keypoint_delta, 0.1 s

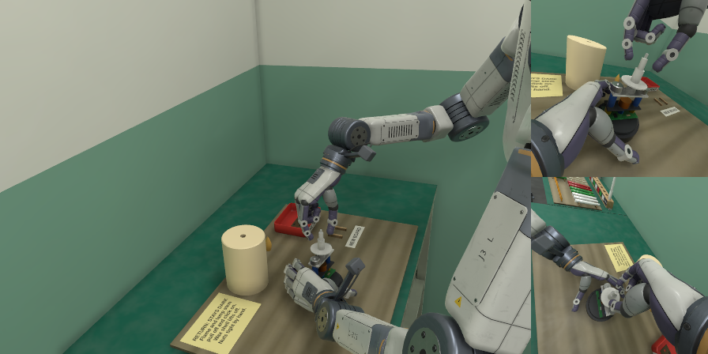R 84 536 840, 9 98 -20, -94 2 -35, 19, tips 15 23 125, 15 70 125, 6 43 74, -10 40 66, -22 39 59. L 91 655 832, 38 50 78, 83 20 -53, 96, tips 15 26 115, 21 -119 116, 4 -120 117, -13 -120 113, -28 -116 93. Base. Camera 696, -3 43 90, 100 6 0

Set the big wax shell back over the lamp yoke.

R510466513501502507491503508t500500500i500500500m500500500r500500500l500500500 L488502470499486515493487504t500500500i500499500m500500500r500500500l500500500 B500500500
